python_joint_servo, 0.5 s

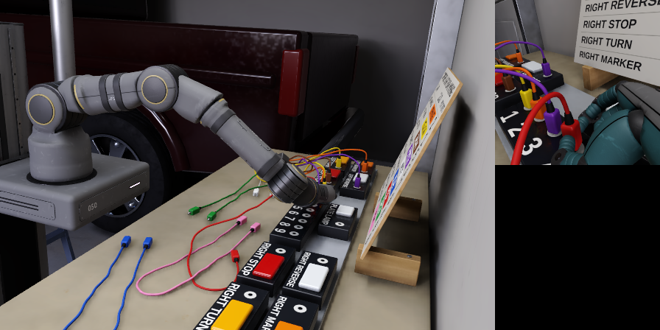R joints -5 69 -1 59 -101 -58 124, 601 234 48, -35 71 -61, 88 48 5, 4, tips 19 27 90, 15 49 91, 6 38 52. Torso joints 565. Base. Camera 780 -757 432, -32 90 -29, 93 35 6
arm.servo_j([-0.090, 1.199, -0.012, 1.030, -1.763, -1.016, 2.157])
arm.gripper.move(0.004)
arm.move_thumb(0.019, 0.027, 0.090)
arm.move_index(0.015, 0.049, 0.091)
arm.move_middle(0.006, 0.038, 0.052)
torso.move(0.565)
base.move(0.000, 0.000, 0.000)

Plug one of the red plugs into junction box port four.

arm.servo_j([-0.090, 1.230, -0.011, 1.012, -1.762, -1.012, 2.148])
arm.gripper.move(0.000)
arm.move_thumb(0.018, 0.046, 0.079)
arm.move_index(0.020, 0.032, 0.079)
